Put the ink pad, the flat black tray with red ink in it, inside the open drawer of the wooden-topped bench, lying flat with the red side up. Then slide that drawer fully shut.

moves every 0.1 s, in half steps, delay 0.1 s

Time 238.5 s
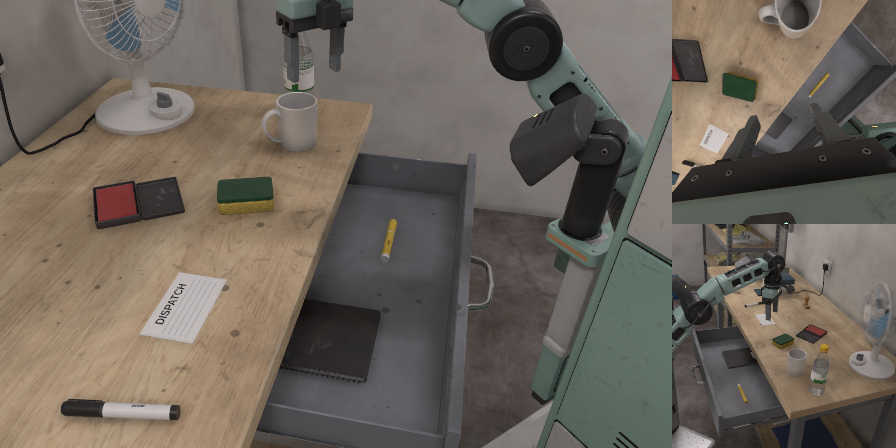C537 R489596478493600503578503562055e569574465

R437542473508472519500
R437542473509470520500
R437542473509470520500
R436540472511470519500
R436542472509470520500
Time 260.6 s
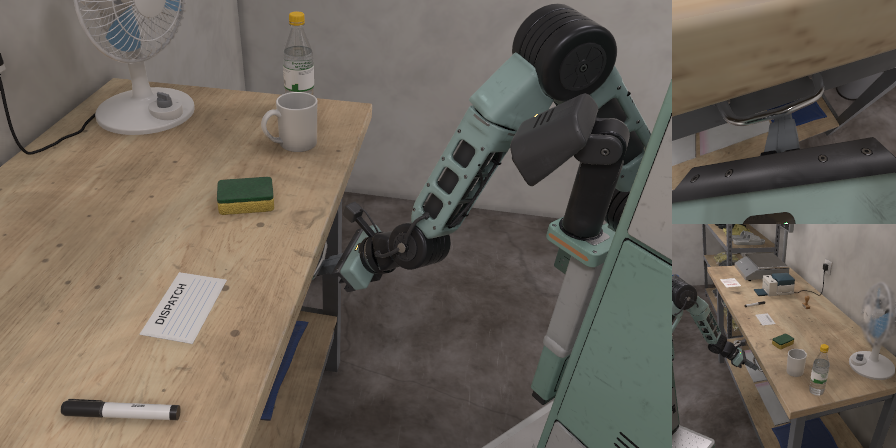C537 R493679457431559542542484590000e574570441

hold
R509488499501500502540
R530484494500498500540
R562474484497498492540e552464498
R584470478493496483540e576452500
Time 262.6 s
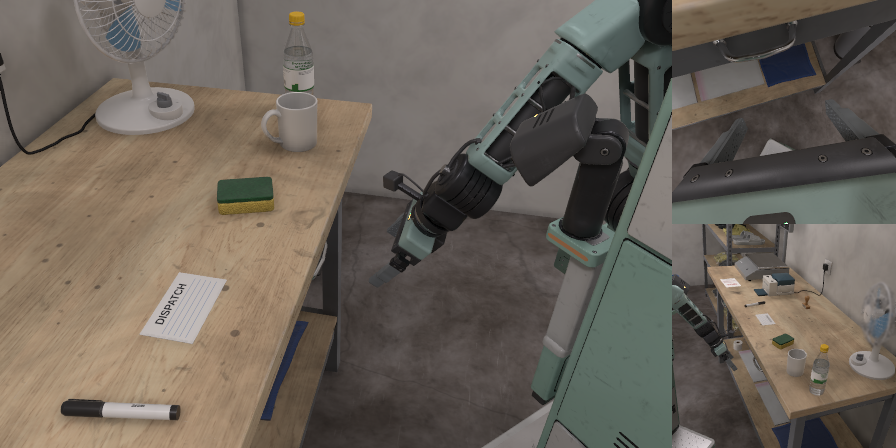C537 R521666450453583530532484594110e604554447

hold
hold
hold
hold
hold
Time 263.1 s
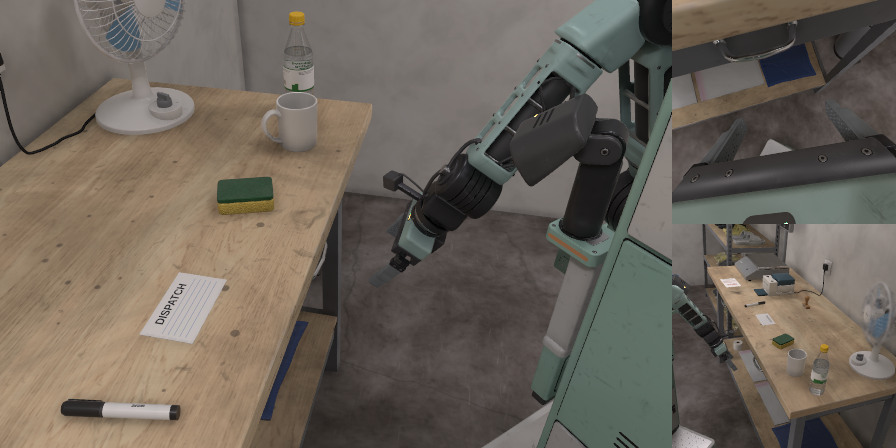C537 R521666450453583530532484594110e604554447

done
